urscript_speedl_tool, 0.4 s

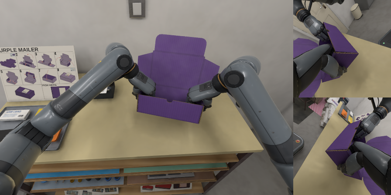R 197 435 372, 14 98 10, -97 12 23, 3, tips 17 33 123, 24 53 125, 6 53 124, -13 52 121. L -14 436 425, -7 98 17, -96 -11 25, 4, tips 17 -33 123, 24 -53 124, 6 -54 125, -13 -53 122. Base. Camera 1443, 0 70 71, 100 0 0

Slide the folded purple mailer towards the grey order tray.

speedl(in_tool([0.000, 0.002, 0.000, 0.00, 0.00, 0.00]), a=5) # right
rq_move(255) # right
set_thumb([0.000, 0.000, 0.000]) # right
set_index([0.000, 0.000, 0.000]) # right
set_middle([0.000, 0.000, 0.000]) # right
set_ring([0.000, 0.000, 0.000]) # right
speedl(in_tool([0.001, 0.004, 0.001, 0.00, 0.00, 0.00]), a=5) # left
rq_move(255) # left
set_thumb([0.000, 0.000, 0.000]) # left
set_index([0.000, 0.000, 0.000]) # left
set_middle([0.000, 0.000, 0.000]) # left
set_ring([0.000, 0.000, 0.000]) # left
set_base([0.001, 0.000, -0.044])
